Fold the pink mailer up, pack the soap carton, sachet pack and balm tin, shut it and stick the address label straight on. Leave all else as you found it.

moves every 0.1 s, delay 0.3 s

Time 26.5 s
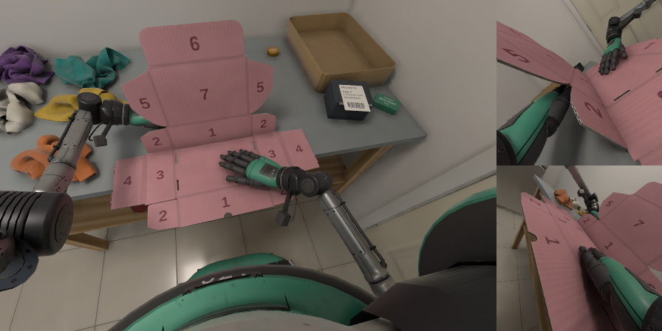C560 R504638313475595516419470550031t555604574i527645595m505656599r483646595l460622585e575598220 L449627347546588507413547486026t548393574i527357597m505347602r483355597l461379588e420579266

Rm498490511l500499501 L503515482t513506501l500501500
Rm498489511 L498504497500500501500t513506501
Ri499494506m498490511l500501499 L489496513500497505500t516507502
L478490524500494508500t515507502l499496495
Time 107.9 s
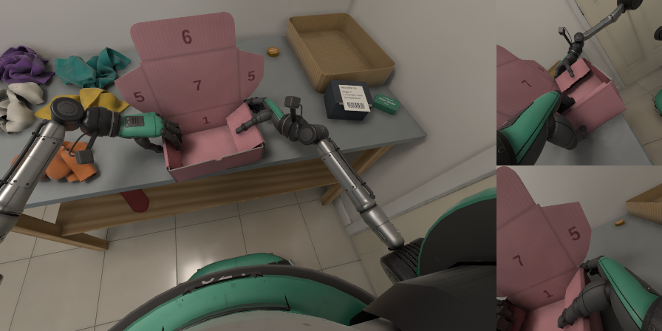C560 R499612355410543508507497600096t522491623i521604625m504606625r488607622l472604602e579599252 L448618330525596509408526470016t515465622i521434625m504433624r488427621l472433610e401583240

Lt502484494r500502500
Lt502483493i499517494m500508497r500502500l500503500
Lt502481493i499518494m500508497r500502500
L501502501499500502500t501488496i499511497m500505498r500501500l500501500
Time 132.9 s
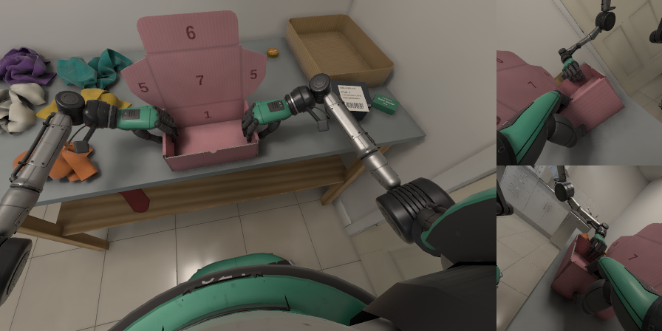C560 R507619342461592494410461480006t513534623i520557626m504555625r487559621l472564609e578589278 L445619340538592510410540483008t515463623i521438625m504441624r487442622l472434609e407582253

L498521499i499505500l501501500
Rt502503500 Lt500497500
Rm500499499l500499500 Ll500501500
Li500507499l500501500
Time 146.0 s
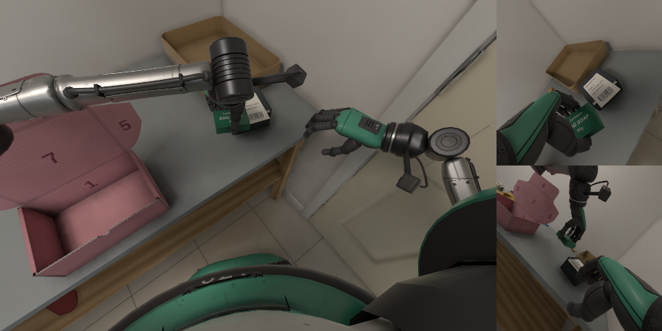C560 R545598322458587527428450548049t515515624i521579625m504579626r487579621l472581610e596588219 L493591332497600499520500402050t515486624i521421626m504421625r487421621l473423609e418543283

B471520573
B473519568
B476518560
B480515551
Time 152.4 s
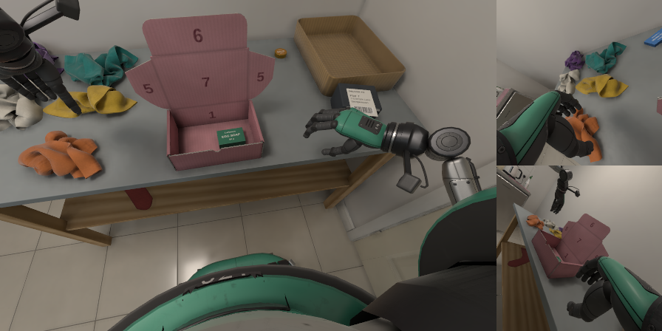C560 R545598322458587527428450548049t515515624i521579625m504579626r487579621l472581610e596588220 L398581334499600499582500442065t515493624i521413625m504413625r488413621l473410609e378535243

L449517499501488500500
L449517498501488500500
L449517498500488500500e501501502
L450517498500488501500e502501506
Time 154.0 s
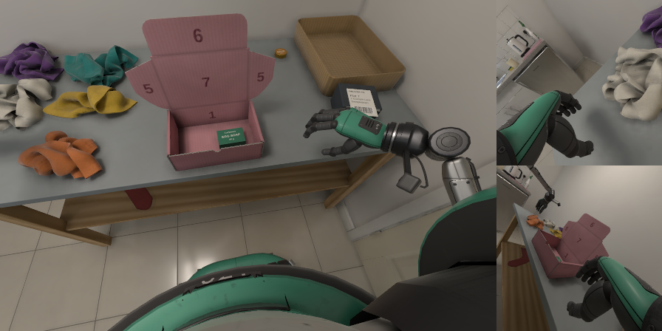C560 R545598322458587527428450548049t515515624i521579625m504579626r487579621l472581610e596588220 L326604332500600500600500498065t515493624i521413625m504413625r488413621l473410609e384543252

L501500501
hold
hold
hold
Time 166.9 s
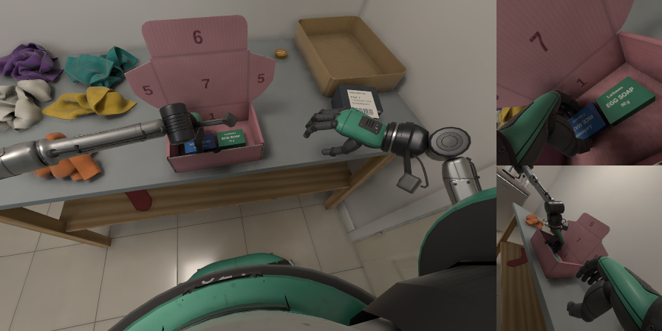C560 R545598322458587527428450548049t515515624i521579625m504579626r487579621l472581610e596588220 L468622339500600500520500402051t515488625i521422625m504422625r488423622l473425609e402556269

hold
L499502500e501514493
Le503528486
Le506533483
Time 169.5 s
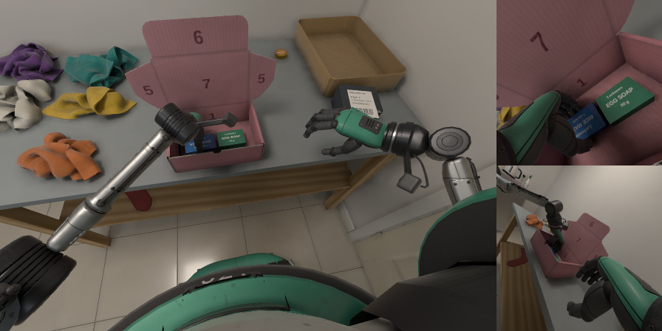C560 R545598322458587527428450548049t515515624i521579625m504579626r487579621l472581610e596588220 L468622339500600500520500402051t515488625i521422625m504422625r488423622l473425609e418589250

R497504557492512494500e503500558 L499502499499500500500t500502500m500499500r500499500l500498500
R497503557493513494500i500505500l500502499e496499558 L499502498t500502500i500498500m500498500r500498500l500497500
R496503557493513493500l499503499e490497558 L500498498t500502500i500497500m500497500r500497500l500497500
R496503557493512493500l499503499e485495557 L500481497t500505500i500492500m500491500r500491500l500492500
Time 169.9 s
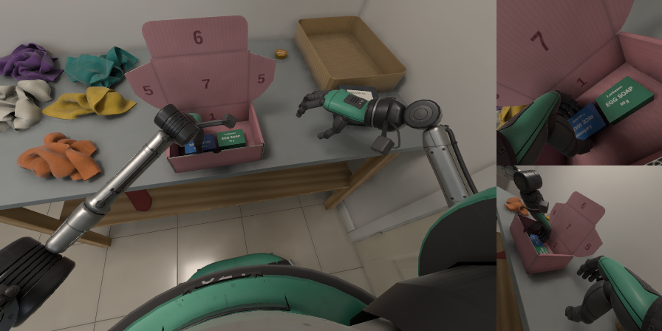C560 R544600343470593523433462564071t515504624i521590625m504590626r487591621l473591609e600588242 L468622338500600500520500402054t515490624i521421625m504422625r488422622l473424609e418589249

R496503558493512494500l500501500e479492556 L501460496i500492500m500491500r500491500l500488500
R496504557492513494500l501500500e474490554 L502450491t500502500i500495500m500494500
R497504557493513493500l501500500 L502451486500501500500
R496505557493512493500l500501500 L492457481501504500500l500499500
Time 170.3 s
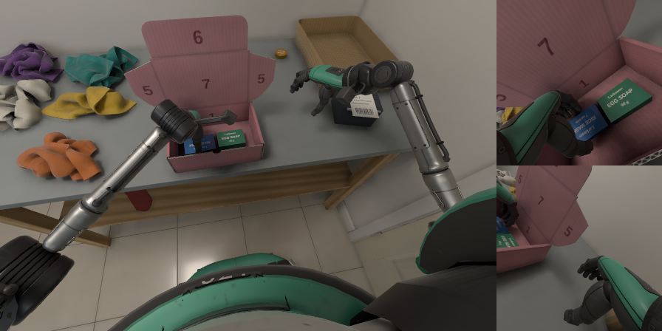C560 R543602368482597516442477578075t515501624i521592625m504591626r487592621l472594608e594586267 L468614337500600500520500402065t515494625i521414625m504414625r488414622l473415610e417588251

R496504556493512494500 L481464479502508499500
R495503552494512494500 L470478482504512499500
R495503548494510494500 L463491486505515498500
R496502535496507496500 L457496487505516498500
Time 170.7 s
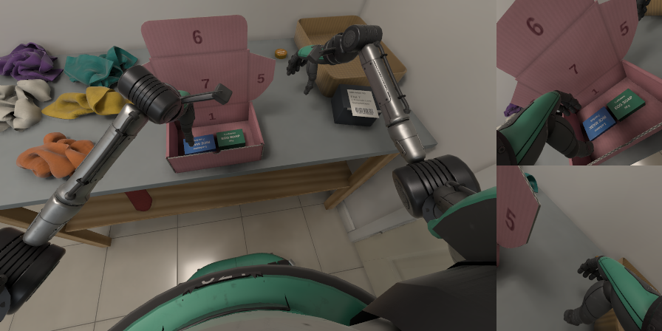C560 R542604392494600506456492590075t515501624i521592625m504591626r487592621l473593608e579577290 L464595330501600502514502401067t515494624i521412625m504412625r488412622l473410609e412585251

R497500516499504498500 L452496486506518498500
L451496485507519498500
L451495485507519498500
L450495485507519497500
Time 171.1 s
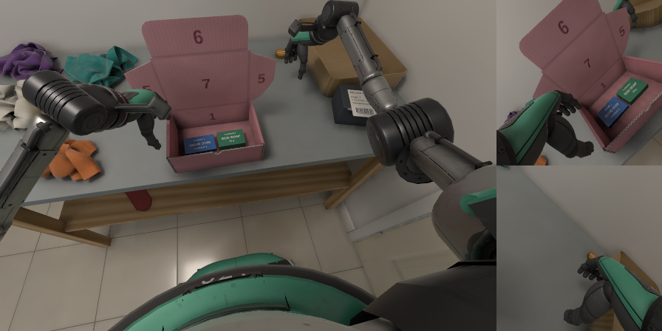C560 R542605407500600499466501594075t515501624i521592625m504591626r487593621l473593608e568565303 L447592324505599510490510401067t515494624i521412625m504412625r488412622l473410609e395579232

L449496486507519497500
L449496487507519498500e488467465
R500500500 L450495488507519498500e501494476
L450495487507519498500e508513486
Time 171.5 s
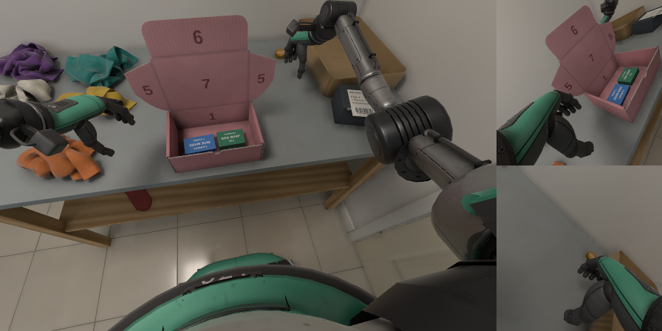C560 R542605407500600500467500594075t515501624i521592625m504591626r487593621l473593608e567565303 L425590318512598518463521410067t515494624i521412625m504412625r488412622l473410609e381560210

L450496486507519498500
L462498488505516498500
L483499494
hold
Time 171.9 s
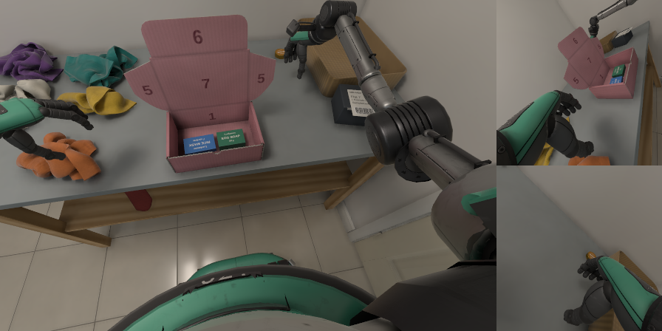C560 R542605407500600500467500594075t515501624i521592625m504591626r487593621l473593608e567565303 L404588313520595525440532426067t515494624i521412625m504412625r488412622l473410609e382562203

hold
hold
L500500500
hold
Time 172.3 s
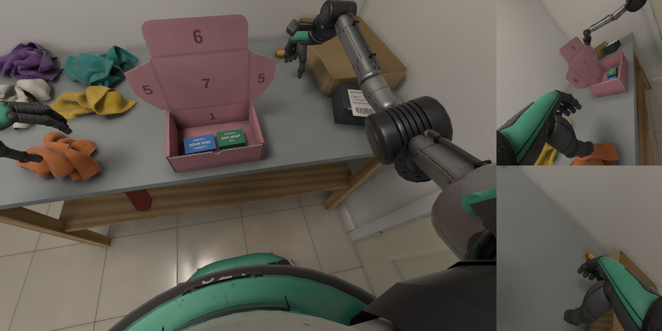C560 R542605407500600500467500594075t515501624i521592625m504591626r487593621l473593608e567565303 L399588311523594525436534431067t515494624i521412625m504412625r488412622l473410609e383563203

B504495503
B511486509
B520476515
B527468520
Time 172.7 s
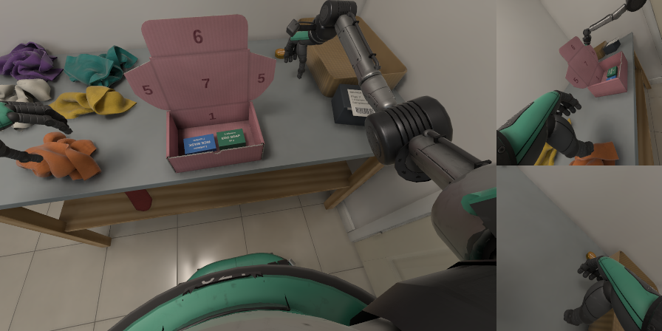C560 R542604407500600500467500594075t515501624i521592625m504591626r487593621l473593608e568565303 L400588312523594525436534431067t515494624i521412625m504412625r488412622l473410609e383563204

B532462524
B535458527
B537457528
B536458527
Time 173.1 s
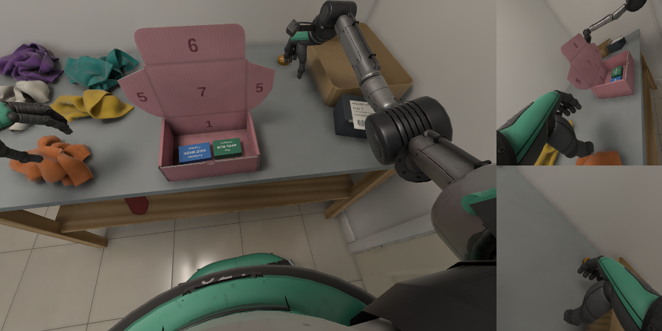C560 R542605407500600500467500594075t515501624i521592625m504591626r487593621l473593608e567565303 L399588311523594525436534431067t515494624i521412625m504412625r488412622l473410609e383563204

B533461525
B528466521
L499499498 B522474517
B514483511
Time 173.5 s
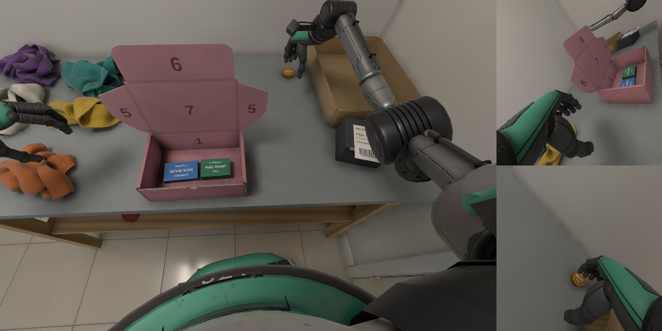C560 R541605407500600500467500594075t515501624i521592625m504591626r487593621l473593608e567565302 L399588311523594525436533431067t515494624i521412625m504412625r488412622l473410609e382563203

B506492505
hold
hold
hold
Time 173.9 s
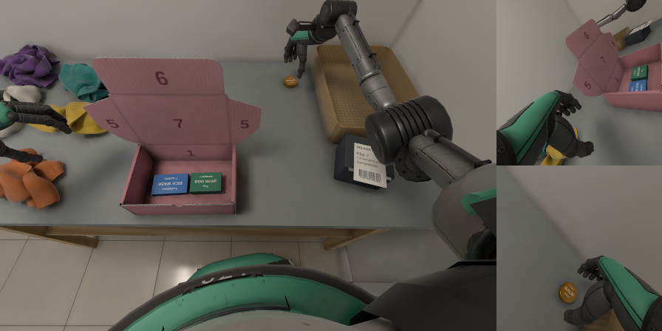C560 R541605406500600500467500594075t515501624i521592625m504591626r487593621l473593608e567565302 L399588311523594524436533431067t515494624i521412625m504412625r488412622l473410609e382563203

hold
hold
hold
hold
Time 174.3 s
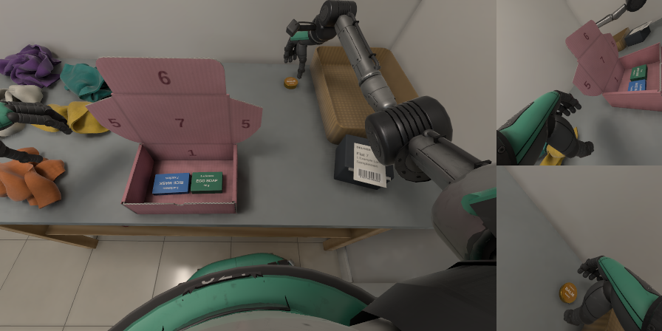C560 R542605407500600500466500594075t515501624i521592625m504591626r487593621l473593608e568565303 L399588311523594525436534431067t515494624i521412625m504412625r488412622l473410609e383563204

hold
hold
R501501503500507500500
R502503506500515500500
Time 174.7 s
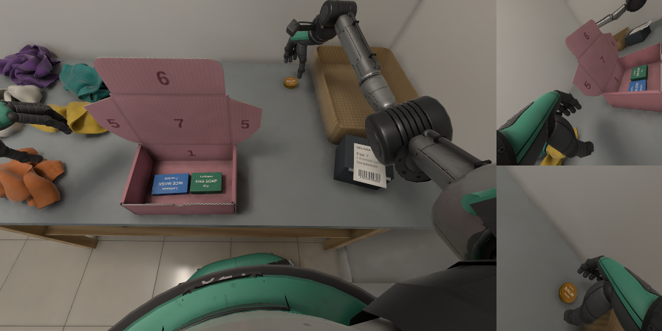C560 R542605407500600500467500594075t515501624i521592625m504591626r487593621l473593608e568565303 L399588311523594525436534431067t515494624i521412625m504412625r488412622l473410609e383563204

R501504507500518500500
R501507506500518499500
R502516505500515499500
R501526504500511500500
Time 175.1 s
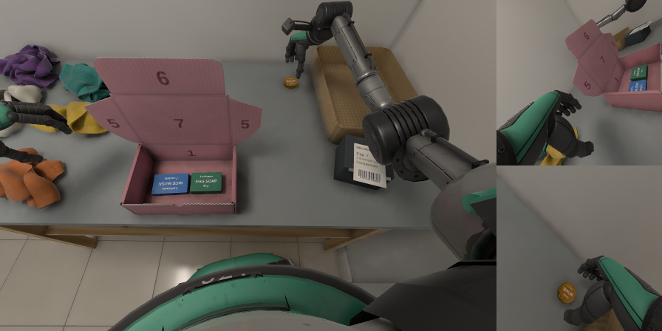C560 R542606409499600500484500599075t515501624i521592625m504591626r487593621l473593608e565565303 L399588311523594525436534431067t515494624i521412625m504412625r488412622l473410609e383563203

R501530502500506500500
R500529500
R500523500
R500516500
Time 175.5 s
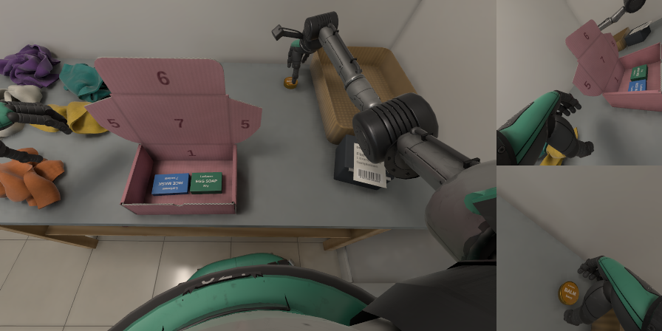C560 R543616410500600499501501600075t515501624i521592625m504591626r487593621l473593608e561565304 L399588311523594525436534431067t515494624i521412625m504412625r488412622l473410609e383563203

R500508500
hold
hold
Rm501501500
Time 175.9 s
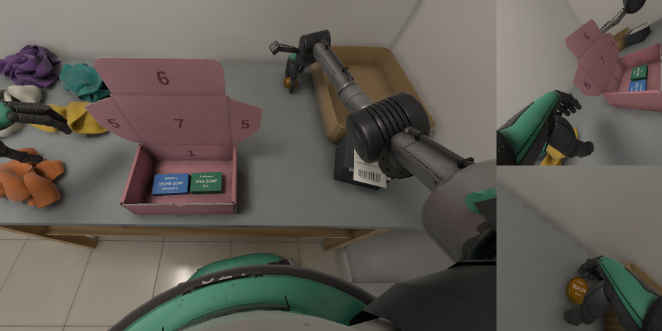C560 R543623411500600500501500600075t515501624i521592625m504591625r487593621l473593608e559565304 L399588311523594525436534431067t515494624i521412625m504412625r488412622l473410609e383563204

Rt500504500i500498500m501497500r500497500l499497501
Rt500510500i500492500m500492500r500491500l499491501
R500501499t500513500i500488500m500488500r500487500l500487501
Rt500512500i500488500m500488500r500488500l500490500
Rt500510500i500488500m500489500r500493500l500497499
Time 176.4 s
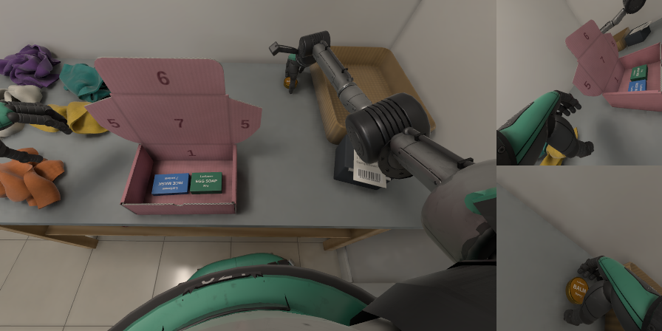C560 R543623411500600501501499600072t515503624i521591625m504591625r487591621l473590609e559565304 L399588311523594525436534431067t515494624i521412625m504412625r488412622l473410609e383563204

Rt500503500i500498500m500501500l500499500
Rt501506500i500498500m500501500r500498500
Rt501510498i500498499m500499499
Rt501509499
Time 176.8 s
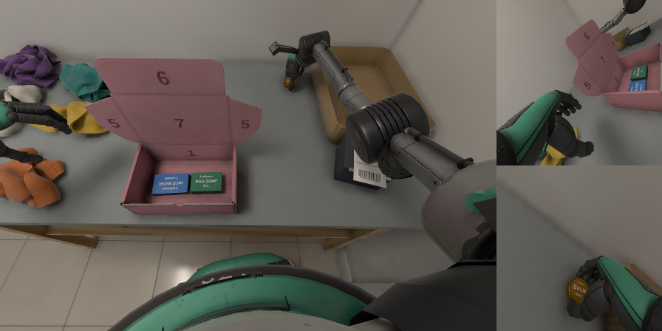C560 R542623411500600500501500600048t515515624i521578626m504578625r487578621l473579609e559565304 L399588311523594525436534431067t515494624i521412625m504412625r488412622l473410609e383563204

Rt500510498i500494499m500493499r500496500l500496500
Rt500509499
hold
hold
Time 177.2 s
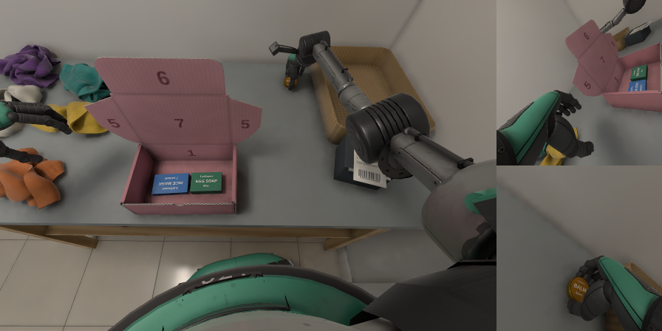C560 R542623411500600500501500600046t516518624i521579625m504580625r487576621l473578609e559565304 L399588311523594525436534431067t515494624i521412625m504412625r488412622l473410609e383563204

R501482499
R501462499
R501452500
R500453500
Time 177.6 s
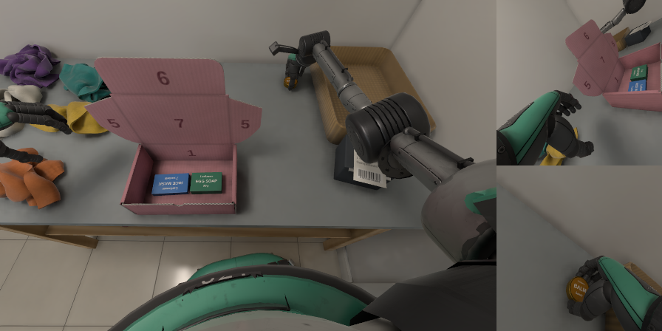C560 R543620410500600500501500600046t515518624i521578625m504579625r487573621l473575609e560565303 L399588311523594525436534431067t515494624i521412625m504412625r488412622l473410609e383563203

R500453500
R500456500t499511499
R500473500
R500490500
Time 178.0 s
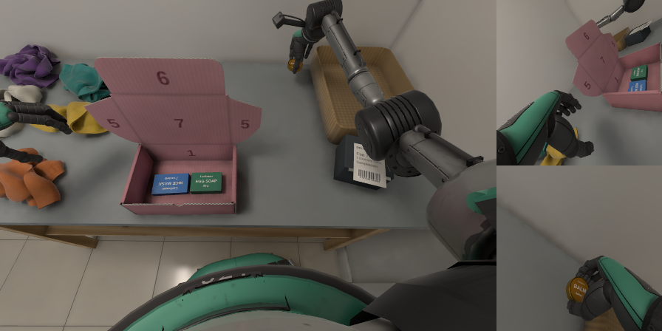C560 R543600411500600500501500600046t515517624i521578625m504579625r487573621l473575609e563563305 L399588311523594525436534431067t515494624i521412625m504412625r488412622l473410609e383563204

hold
hold
hold
R500499500 B497503498
B491509494
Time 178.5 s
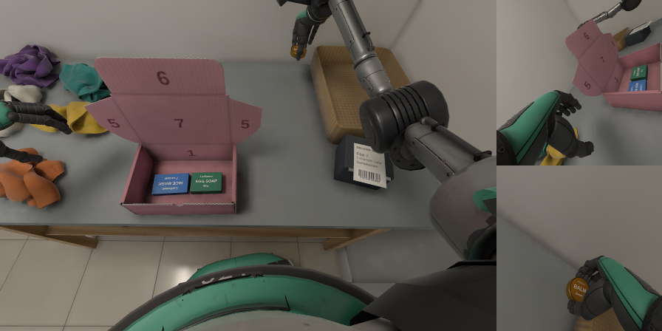C560 R543593410500600500501500600046t515518625i521578625m504579625r487573621l473575609e563561305 L399588311523594525436534431067t515494624i521412625m504412625r488412622l473410609e383563203

B484516490
B478522486
B473527483
B469531480
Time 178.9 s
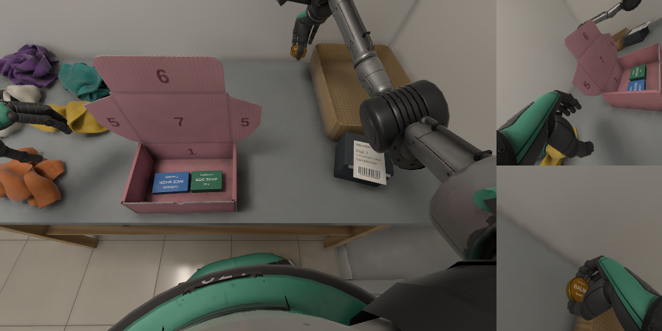C560 R542594410500600499501501600046t515518625i521578625m504579625r487573621l473575609e563560304 L399588311523594524435533431067t515494624i521412625m504412625r488412622l473410609e382563202

B466534479
B465535477
B464535477
B465535478
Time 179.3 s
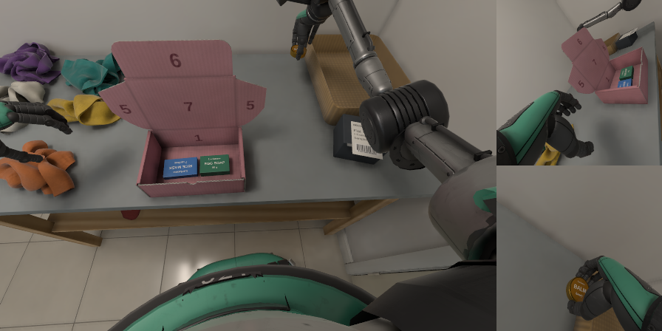C560 R542593410500600500501500600046t515518625i521578625m504579625r487573621l473575609e563560305 L399588311523594525436533431067t515494624i521412625m504412625r488412622l473410609e383563203

B467533479
B471530481
B475525484
B480520487
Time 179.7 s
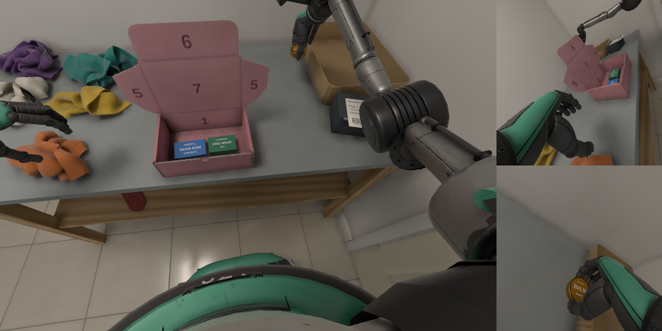C560 R543593411500600500501500600046t515518625i521578625m504579625r487573621l473575609e563561306 L399588311523594525436534431067t515494624i521412625m504412625r488412622l473410609e383563204

B486514491
B492507495
hold
hold
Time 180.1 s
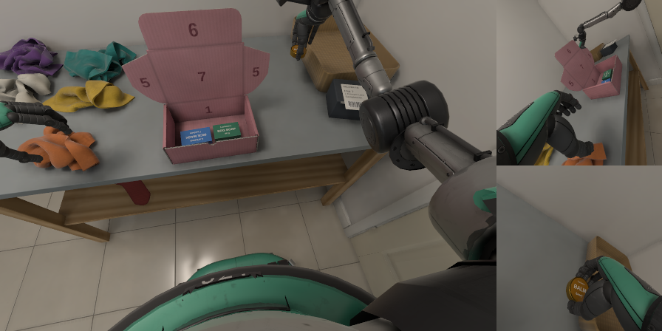C560 R543593411500600500501500600046t515518625i521578625m504579625r487573621l473575609e564561306 L400588311523594525436534431067t515494624i521412625m504412625r488412622l473410609e383563204

hold
hold
hold
hold
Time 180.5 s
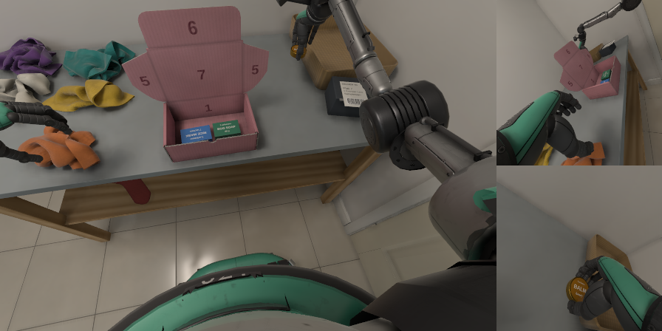C560 R543593410500600500501500600046t515518625i521578625m504579625r487573621l473575609e563560305 L399588311523594525436533431067t515494624i521412625m504412625r488412622l473410609e382563203

hold
hold
R499498479500496500500
R497495456500493500500
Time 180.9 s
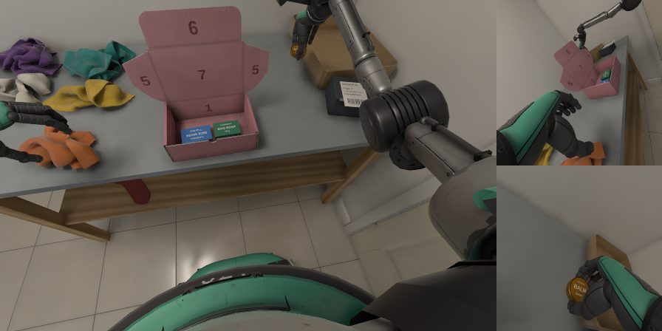C560 R543593411500600500501500600046t515518625i521578625m504579625r487573621l473575609e563560306 L399588311523594525436534431067t515494624i521412625m504412625r488412622l473410609e383563204

R497495445500491500500
R497495445500491500500
R496496446499491499500
R495496447499490499500
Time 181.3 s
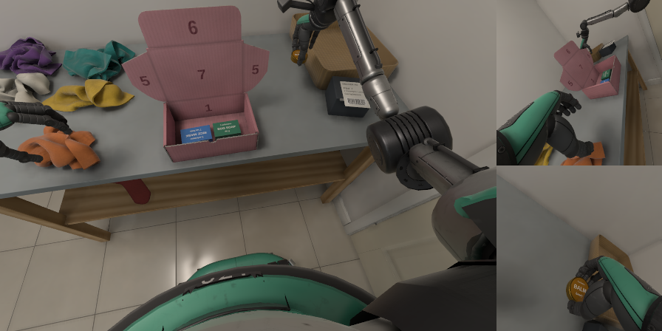C560 R541592396500600501492499600046t515518625i521578625m504579625r487573621l473575609e572572297 L399588311523594525436534431067t515494624i521412625m504412625r488412622l473410609e383563203

R495495447499490500500
R493495447499490500500
R485496451499490499500
R475498457499489499500
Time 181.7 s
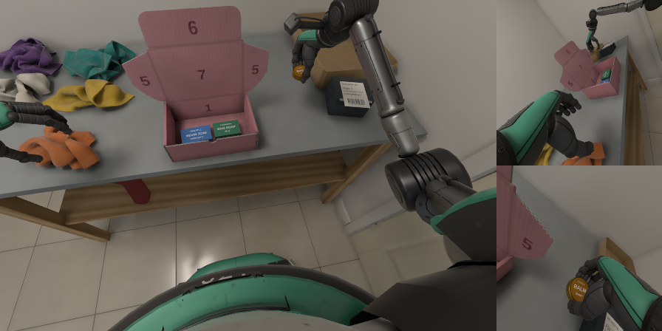C560 R540590373501600501478499598046t515518625i521578625m504579625r487573621l473575609e583581284 L399588311523594525436534431067t515494624i521412625m504412625r488412622l473410609e383563203

R462500468499489500500
R453501479499489500500
R448501488499490499500
R447502493500490500500
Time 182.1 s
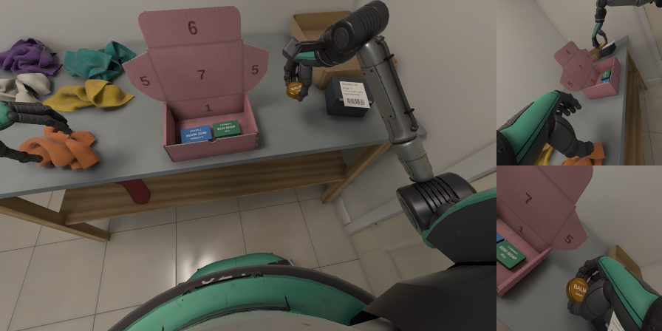C560 R529589355502600502464499593046t515518625i521578625m504579625r487573621l473575609e585585278 L399588311523594525436534431067t515494624i521412625m504412625r488412622l473410609e383563204

R447502495500490500500
R448503495500491500500
R451508495500492500500
R456516496500493500500
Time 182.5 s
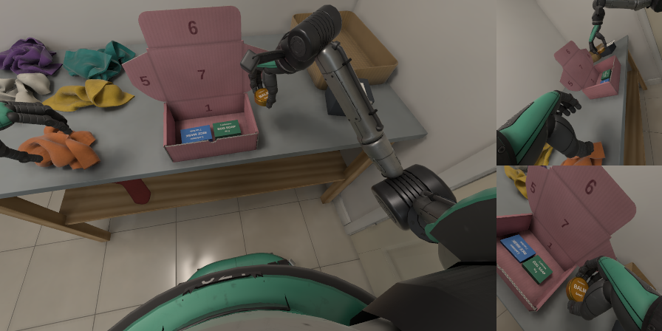C560 R507590351503600501450500587046t515518625i521578625m504579625r487573621l473575609e574586283 L399588311523594525436534431067t515494624i521412625m504412625r488412622l473410609e383563203

R470527499500495500500
R485536502
R495540503501499501500
R499539503
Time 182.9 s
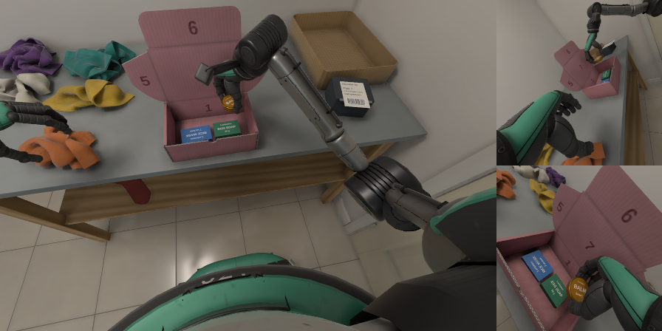C560 R488597349504600501441501581046t515518625i521578625m504579625r487573621l473575609e563586286 L399588311523594525436534431067t515494624i521412625m504412625r488412622l473410609e383563203

R501533502
R501525500500500500500
R500514500
hold
